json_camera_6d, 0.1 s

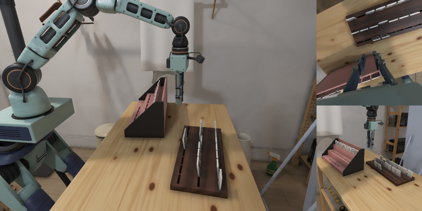R 89 -31 835, 3 92 39, -25 38 -89, 29. Base. Camera 482, -3 -92 -38
{"arm": {"position": [0.089, -0.031, 0.835], "rotation": [0.969, 0.071, -0.238, -0.247, 0.380, -0.892], "gripper": 0.029}, "base": [0.000, 0.000, 0.000]}

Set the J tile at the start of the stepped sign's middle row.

{"arm": {"position": [0.109, -0.016, 0.836], "rotation": [0.815, 0.190, -0.547, -0.578, 0.324, -0.749], "gripper": 0.033}, "base": [0.000, 0.000, 0.000]}
